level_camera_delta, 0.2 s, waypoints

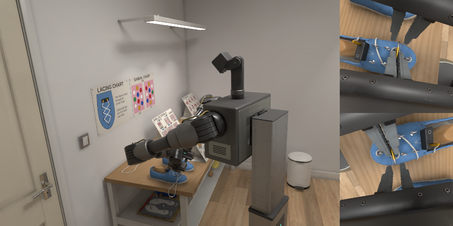R 24 765 1490, -30 95 -4, -86 -26 43, 17. L 2 773 1450, 6 79 60, 88 24 -41, 5. Base. Camera 852, -2 25 97, 100 7 0

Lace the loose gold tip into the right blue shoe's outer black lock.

R506496519491498504500 L497494502480482505495 B500500500
